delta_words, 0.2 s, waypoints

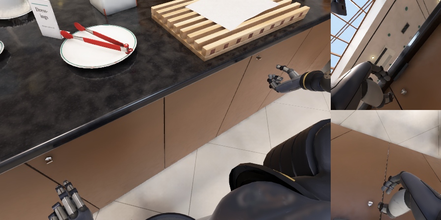R 445 492 568, -25 9 97, -17 98 -13, 28, tips 15 25 125, 24 69 126, 6 69 125, -10 40 66, -21 39 60. L -260 507 122, -69 -5 72, -17 98 -9, 29, tips 15 -25 125, 24 -69 125, 6 -69 125, -10 -41 66, -21 -39 59. Camera 1291, 0 79 61, 100 0 0

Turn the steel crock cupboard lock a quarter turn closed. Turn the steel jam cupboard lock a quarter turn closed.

done
